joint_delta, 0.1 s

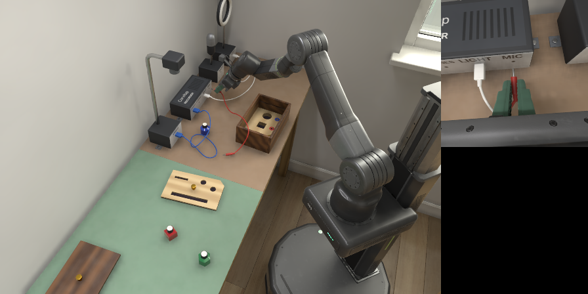R joints 86 66 62 -134 -32 -76, 239 -749 51, 41 -43 -81, -72 -69 0, 8. Torso joints 450. Base. Camera 756 493 1133, -26 -62 -74, -92 39 0

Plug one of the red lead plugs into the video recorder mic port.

R497509447401456602492 B500500500
